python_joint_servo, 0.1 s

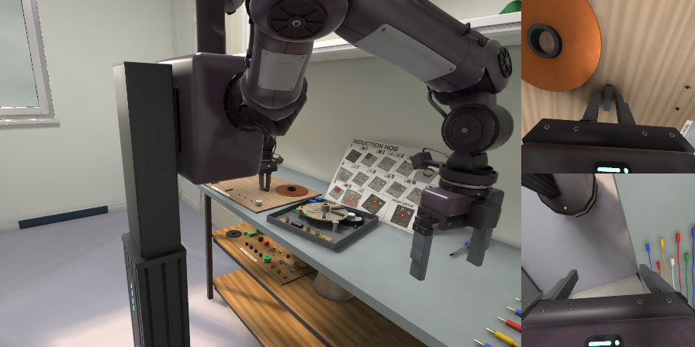R joints 52 133 -63 126 -73 18 -164, 201 -520 213, 0 0 -100, 97 -25 0, 110. L joints 95 56 -124 81 -61 7 -148, 500 394 26, 0 0 -100, -99 -10 0, 27. Torso joints 760. Base. Camera -275 -693 466, 55 79 -27, 83 -56 2
right.servo_j([0.906, 2.329, -1.096, 2.197, -1.267, 0.322, -2.863])
right.gripper.move(0.110)
left.servo_j([1.655, 0.972, -2.158, 1.412, -1.063, 0.127, -2.580])
left.gripper.move(0.027)
torso.move(0.760)
base.move(0.000, 0.000, 0.000)

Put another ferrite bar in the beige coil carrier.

left.gripper.move(0.009)
